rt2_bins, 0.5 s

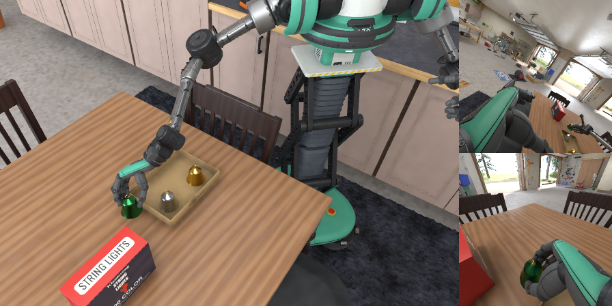R 408 -754 997, 55 -17 -82, -29 -96 0, 41, tips 15 19 124, 21 75 125, 4 75 125, -12 69 122, -28 72 109. L 450 36 1322, -21 -92 -33, -96 26 -13, 96, tips 15 12 123, 21 -106 124, 4 -106 125, -13 -107 122, -28 -104 102. Camera 1047 -583 1836, -68 12 -72, 17 99 1

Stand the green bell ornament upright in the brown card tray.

0 91 162 148 129 128 86 186 128 128 128 128 128 128 128 128 128 128 128 128 128 128 128 128 128 128 128 128 128 0 128 128 128 128 128 128 128 128 128 128 128 128 128 128 128
